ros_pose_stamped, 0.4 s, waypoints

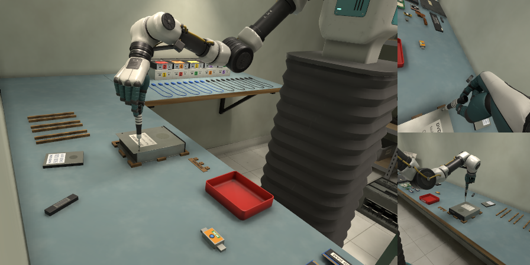R 582 -286 962, 1 6 -100, 82 58 4, 4, tips 15 33 124, 16 60 125, 7 44 67, -9 40 59, -20 38 54. Base. Camera 978 338 1226, -66 -64 -40, -72 68 9
pose: {position: {x: 0.5819, y: -0.2856, z: 0.9621}, orientation: {x: -0.460, y: -0.888, z: -0.028, w: 0.008}}
gripper: {position: 0.0039}
thumb: {thumb_x: 0.0154, thumb_y: 0.0331, thumb_z: 0.1240}
index: {index_x: 0.0157, index_y: 0.0601, index_z: 0.1253}
middle: {middle_x: 0.0066, middle_y: 0.0438, middle_z: 0.0671}
ring: {ring_x: -0.0093, ring_y: 0.0400, ring_z: 0.0594}
little: {little_x: -0.0201, little_y: 0.0381, little_z: 0.0543}
base: {forward: 0.0000, left: 0.0000, turn_left: 0.000}

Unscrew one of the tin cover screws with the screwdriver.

pose: {position: {x: 0.5841, y: -0.2841, z: 0.9620}, orientation: {x: -0.213, y: -0.976, z: -0.029, w: 0.014}}
gripper: {position: 0.0000}
thumb: {thumb_x: 0.0160, thumb_y: 0.0436, thumb_z: 0.1212}
index: {index_x: 0.0174, index_y: 0.0493, index_z: 0.1216}
middle: {middle_x: 0.0065, middle_y: 0.0437, middle_z: 0.0675}
ring: {ring_x: -0.0095, ring_y: 0.0404, ring_z: 0.0596}
little: {little_x: -0.0205, little_y: 0.0393, little_z: 0.0553}
base: {forward: 0.0000, left: -0.0001, turn_left: -0.001}
